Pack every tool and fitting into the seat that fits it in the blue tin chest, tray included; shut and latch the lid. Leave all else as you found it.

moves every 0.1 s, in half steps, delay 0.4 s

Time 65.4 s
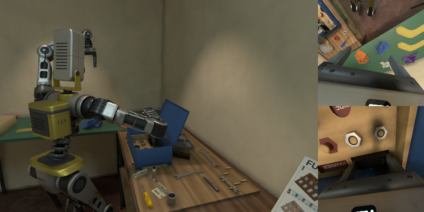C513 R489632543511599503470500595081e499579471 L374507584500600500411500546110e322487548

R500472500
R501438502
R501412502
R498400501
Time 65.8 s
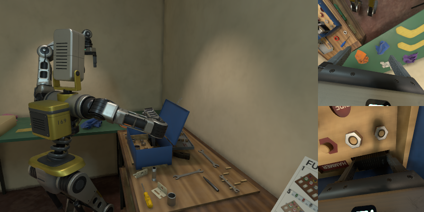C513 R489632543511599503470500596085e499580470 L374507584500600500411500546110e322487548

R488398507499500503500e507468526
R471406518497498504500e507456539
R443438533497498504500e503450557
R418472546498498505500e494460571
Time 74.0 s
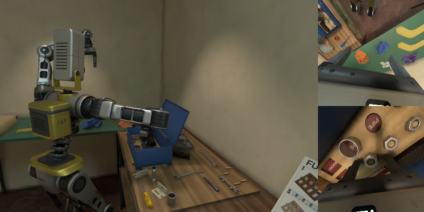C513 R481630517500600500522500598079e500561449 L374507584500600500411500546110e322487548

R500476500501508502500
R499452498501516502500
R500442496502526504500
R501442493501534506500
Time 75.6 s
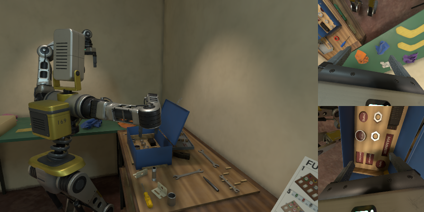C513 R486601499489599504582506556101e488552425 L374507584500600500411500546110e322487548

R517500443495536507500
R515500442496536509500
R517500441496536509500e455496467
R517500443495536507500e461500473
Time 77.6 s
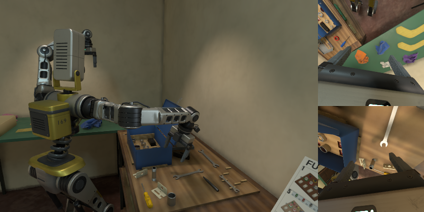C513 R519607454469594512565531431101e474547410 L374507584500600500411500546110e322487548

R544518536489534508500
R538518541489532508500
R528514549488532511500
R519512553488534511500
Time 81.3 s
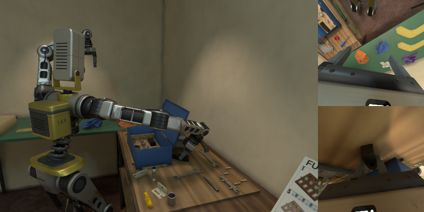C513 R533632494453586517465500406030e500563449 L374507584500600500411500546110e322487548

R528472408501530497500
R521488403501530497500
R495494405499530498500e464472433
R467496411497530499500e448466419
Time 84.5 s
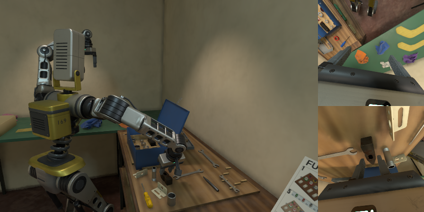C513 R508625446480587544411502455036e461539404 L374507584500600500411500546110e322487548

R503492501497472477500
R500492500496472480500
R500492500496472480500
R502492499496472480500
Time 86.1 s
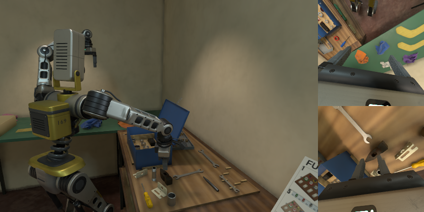C513 R509617446508597524490525404036e448534400 L374507584500600500411500546110e322487548

R500504500486470487500
R500508500486470487500
R500512500486474487500
R502518499490478489500
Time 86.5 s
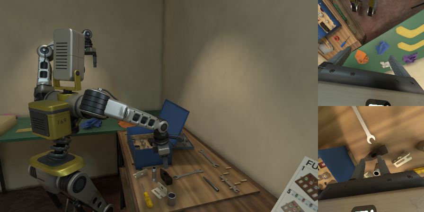C513 R508617447516597518516515402036e446533400 L374507584500600500411500546110e322487548

R500518500493486495500
R500508500496494497500
R500502500
hold
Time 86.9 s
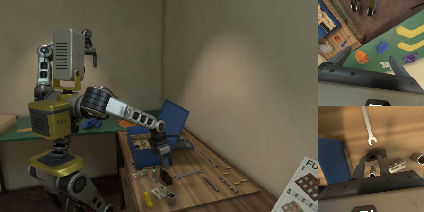C513 R508619447522597512537503407036e446531401 L374507584500600500411500546110e322487548

hold
R500500500500500500540
R500500500500500500540
R500500500500500500540
R500500500500500500536
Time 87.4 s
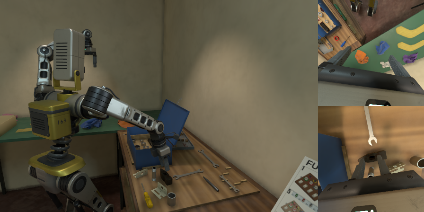C513 R509621447523597511542500409036e448531401 L374507584500600500411500546110e322487548

hold
hold
R500508500
R500524500e508514498
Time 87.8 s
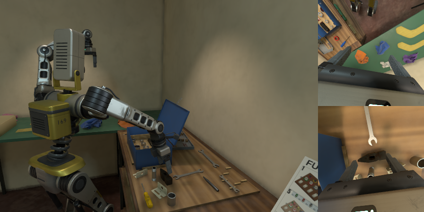C513 R509621447523597511542500409083e448531401 L374507584500600500411500546110e322487548

R500534500
R500538500
R500534500
R500526500
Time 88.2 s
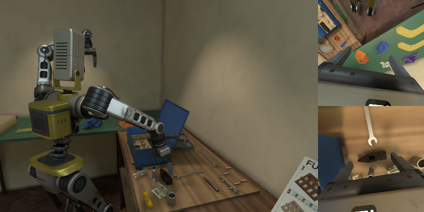C513 R508621447523597511542500409110e448531401 L374507584500600500411500546110e322487548

R500516500
R500506500500502500500
hold
hold
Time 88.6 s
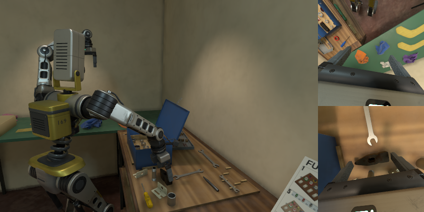C513 R508629447523597511542500409110e452535401 L374507584500600500411500546110e322487548

hold
R500500500500500500460
R500500500500500500460
R500500500500500500460
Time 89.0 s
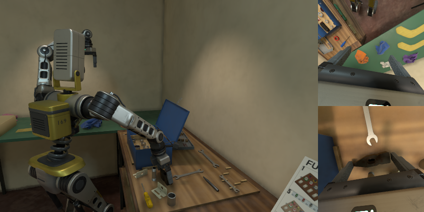C513 R509631447524597511541500409110e453536401 L374507584500600500411500546110e322487548

R500500500500500500490
R500486500500500500490
R500460500500500500490
R501428502e463476495
R497402504e456472498
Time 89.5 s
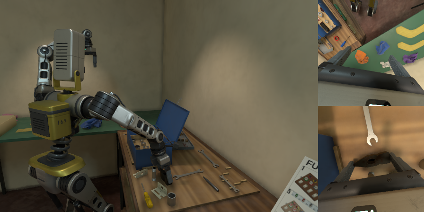C513 R509631447524597511541500409102e453535401 L374507584500600500411500546110e322487548

R498412508e457510487
R498446510500502500500e468586469
R502470508e482610471
R501476506e496566488
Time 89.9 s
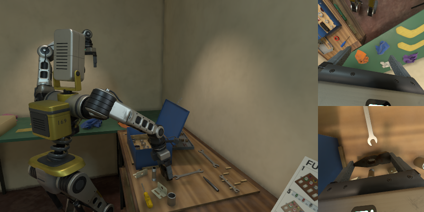C513 R509623447523597511541500409102e449532401 L374507584500600500411500546110e322487548

R498474510e501516497
R497474511499502498500
R498474510
R498474510
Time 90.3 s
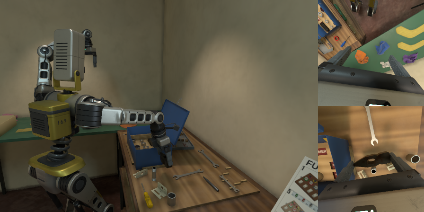C513 R508609449523597510540500408102e441545396 L374507584500600500411500546110e322487548

R497470515
R494456544502502499500
R491446573500504500500
R486456593500504500500e578488527
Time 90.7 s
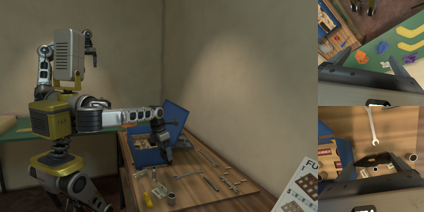C513 R508604451524597510539500408102e442546396 L374507584500600500411500546110e322487548

R484474601500504500500
R485488603500504500500
R485496603
R484500606502504499500
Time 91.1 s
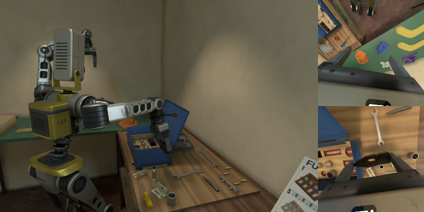C513 R507595460524597509538500407102e448542398 L374507584500600500411500546110e322487548

R485508603
R484524599502504499500
R485540592500504500500
R488562576500504500500
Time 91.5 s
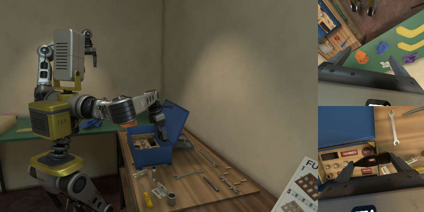C513 R503592485524597508535499406102e476542413 L374507584500600500411500546110e322487548

R491580557
R493592533502504499500
R496592518
R498578505500502500500
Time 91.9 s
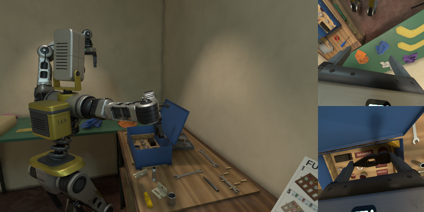C513 R500598504525597508532499405102e490548428 L374507584500600500411500546110e322487548

R499558498
R501528497
R501504497
R499496498
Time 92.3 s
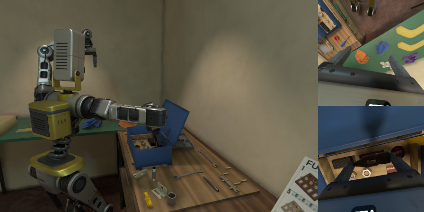C513 R499618514525597508529500404102e496556439 L374507584500600500411500546110e322487548

hold
hold
hold
R500498500499500498500
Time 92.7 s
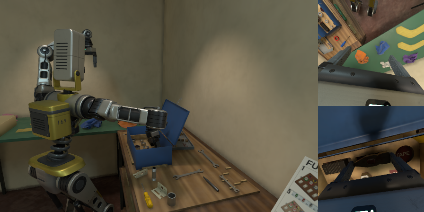C513 R499626514525597508529500404102e497558440 L374507584500600500411500546110e322487548

R500502500
R498510501
R500516500
R499516498
R499508498
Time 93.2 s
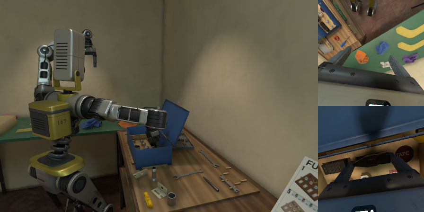C513 R499626514525596507529500404102e497558440 L374507584500600500411500546110e322487548

hold
hold
R498498501500500500510
R498500501500500500506
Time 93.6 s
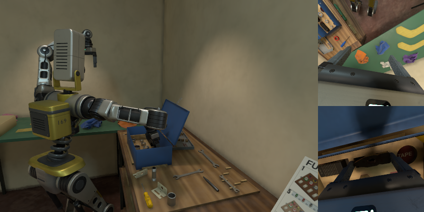C513 R499630514525596507529500404102e497559441 L374507584500600500411500546110e322487548

hold
R498484501
R495456503501502502500
R484430513506506503500
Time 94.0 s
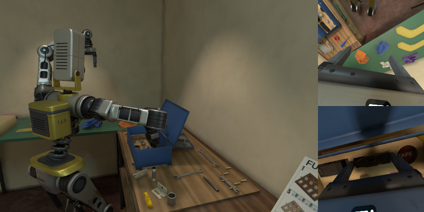C513 R499630514525596508529500404110e497559441 L374507584500600500411500546110e322487548

R468416526510510506500
R457410534509510509500
R449412541509510509500
R445416545509510509500e521512557
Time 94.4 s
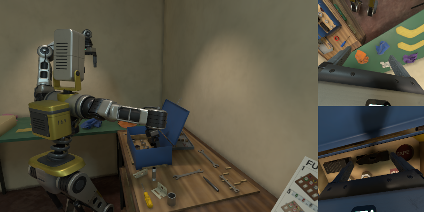C513 R497623514525597508528501404108e497558440 L374507584500600500411500546110e322487548

R443418546510510511500
R441418547510512511500
R441420547509512509500
R445424545509510509500e508488588
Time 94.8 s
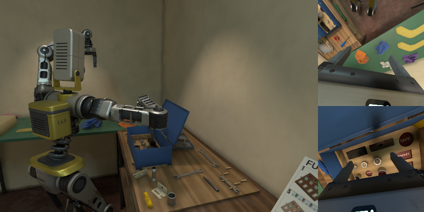C513 R488604522520597514520510403108e499559445 L374507584500600500411500546110e322487548

R448430543509508509500e504464572
R464450530506506506500e499462546 Le497498499
R486480512
R498498501
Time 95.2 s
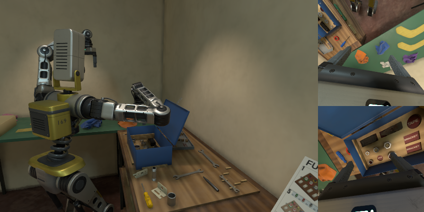C513 R475586533515597520511519402108e502560463 L374507584500600500411500546110e322487548

hold
hold
B500500497
B500500491
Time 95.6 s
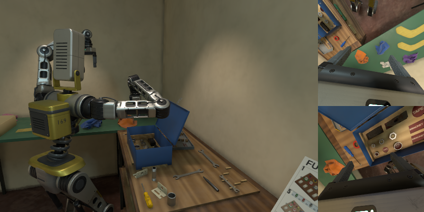C513 R469577538512597523506522403108e503554474 L374507584500600500411500546110e322487548

B500500481
B500500472
L502500499 B500500463
B500500455
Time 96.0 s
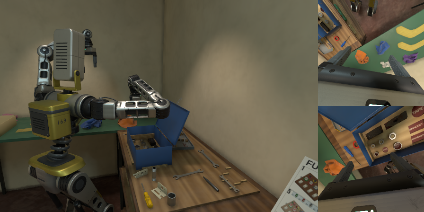C513 R469577537512597523506522403108e503554473 L374507584500600500411500546110e322487548

R501500497 B500500447
B500500441
L502500499 B500500435
B500500430
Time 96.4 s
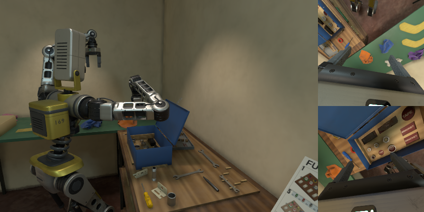C513 R474577527514597521496522403108e501554462 L384507584500600500416500555110e327487552

B500500426
B500500423
R500500500500502500500 B500500421
B500500420
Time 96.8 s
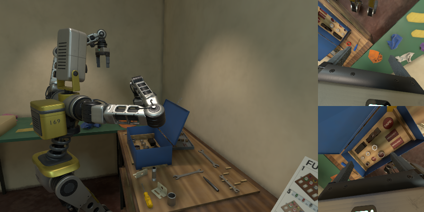C513 R480577507518597518478522405108e496554439 L403507580500600500428500569110e341487559

R500500500500500500500 B500500420
B500500422
B500500425
B500500429
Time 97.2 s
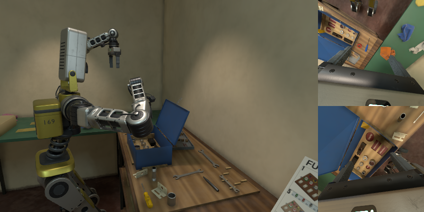C513 R483577481522597514455522413108e482554412 L425507570500600500447500585110e360487565

B500500434
B500500439
B500500445
B500500453
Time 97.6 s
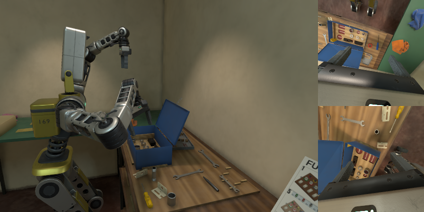C513 R479577455525597508436522426108e462554388 L444507555500600500468500595110e379487565

B500500461
R501500502 B500500470
L499500503 B500500479
B500500488
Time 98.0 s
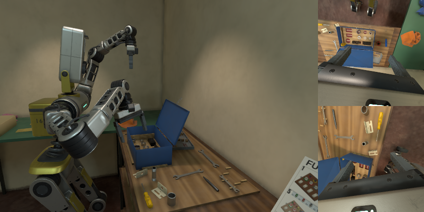C513 R472577437526597504424522439108e442554373 L456507541500600500486500599110e395487563

R501500502
hold
hold
hold
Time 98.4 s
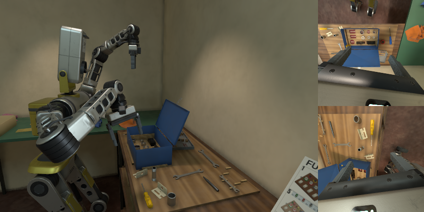C513 R468577429526597501419522445108e431554367 L460507534500600500494500600110e402487560

R518514491499500503460
R537528480501500506460
R554540474500500509460
R565550468498500510486
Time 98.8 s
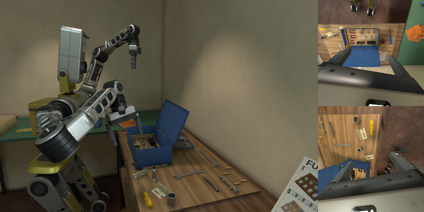C513 R468577429526597501419522446108e430554367 L461507534500600500494500600110e403487560

R570554465498502510500
R571554463498502510500
R572554464501500511500
R572554464501500511500
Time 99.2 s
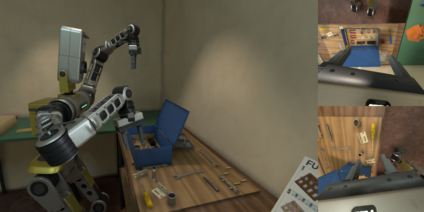C513 R477584424520598501418518446053e430556366 L460507534500600500494500600110e403487560

R572554464498502510500
R570556465498502510500
R568558466498500510500
R563560469498500510500
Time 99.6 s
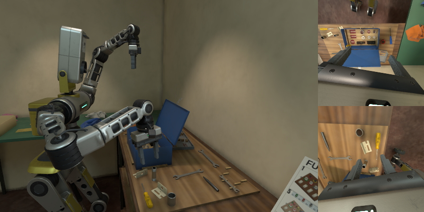C513 R493596416512599501416510446054e434561369 L460507534500600500494500600110e403487560

R547558477
R527552488499502503500
R512530493
R504508498500500500500
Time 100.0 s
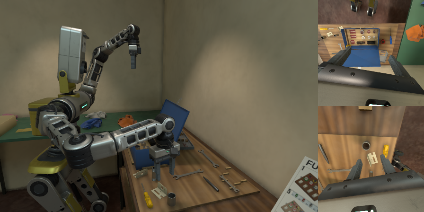C513 R510610407501600500415501447054e443565379 L461507534500600500494500600110e403487560

hold
hold
R501516502
R500532504
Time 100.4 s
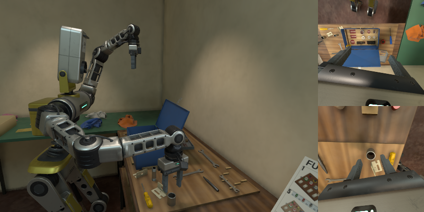C513 R513618406500600500415500447054e445567382 L461507534500600500494500600110e403487560

R500538504
R499536503
R501530502
R500522500
hold
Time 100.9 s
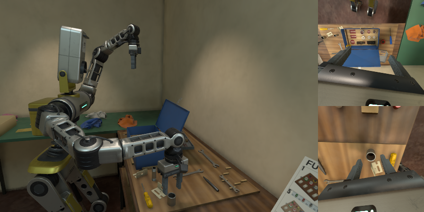C513 R513622406500600500415500447054e445570382 L461507534500600500494500600110e403487560

R500502500
hold
hold
hold
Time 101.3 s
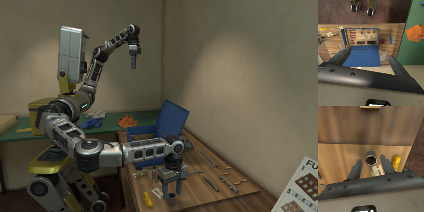C513 R513627406500600500415500447054e445571382 L461507534500600500494500600110e403487560

R500500500500500500460
R500500500500500500460
R500500500500500500460
R500500500500500500467
R500496500
R500474500
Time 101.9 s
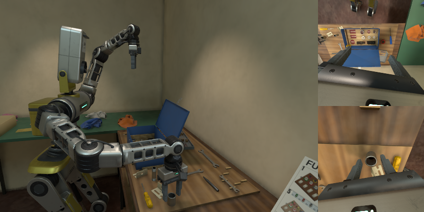C513 R513628406500600500415500447040e445571382 L461507534500600500494500600110e403487560

R501444502500498500500
R498418505500490500500
R495404512500482500500
R487402527500478500500
R481410542500476500500
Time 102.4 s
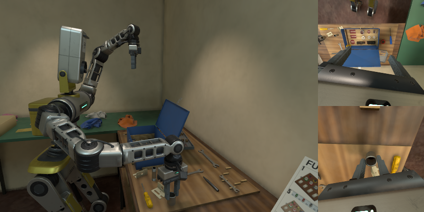C513 R513626406500600500415500447033e445571382 L461507534500600500494500600110e403487560

R474426561500476500500
R467444579501476502500e510468511
R462466590501476502500e512470514
R459482594500476500500e517476518
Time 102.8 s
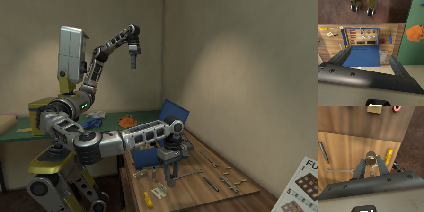C513 R512606409500600500422500438033e446563382 L461507534500600500494500600110e403487560

R460494596500476500500e515478524
R458498597501478502500
R458500597501478502500
R459500598500476500500
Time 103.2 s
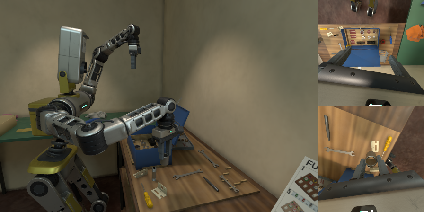C513 R505593426500600500435500424033e449557384 L461507534500600500494500600110e403487560

R459500598500476500500e524478550
R458500597500476500500e524476553 Le500500500
R459498594502476499500e524490558
R458500597503476501500e523496565 Le499496503
